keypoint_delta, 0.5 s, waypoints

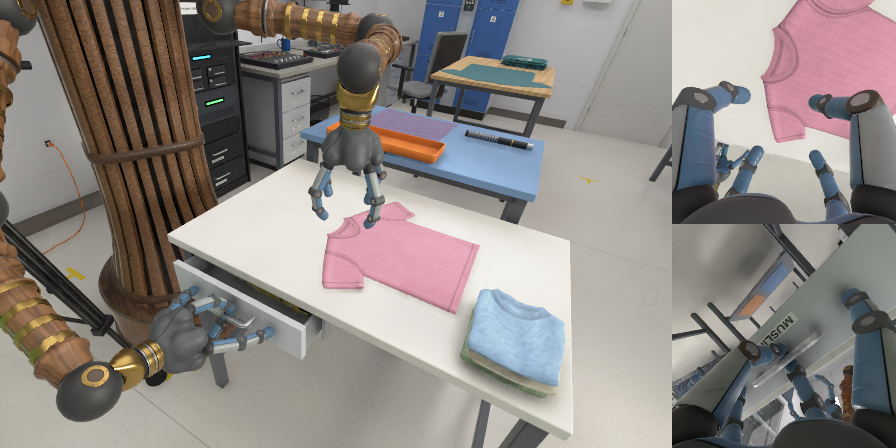R -203 604 513, 47 30 83, 15 -95 26, 0, tips 0 -9 178, 111 0 179, -1 5 175, -110 0 179. L 50 396 652, 0 100 -1, 82 0 57, 102, tips 0 60 179, 74 0 178, 0 -62 179, -74 0 178. Base. Camera 1231, 4 57 82, 100 -6 0

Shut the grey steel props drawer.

R514501524500500500500500500t500502498i517500491m501499498r482500491 L500500500504500503497500498t500500500i501500501m500499499r500500501 B500500500
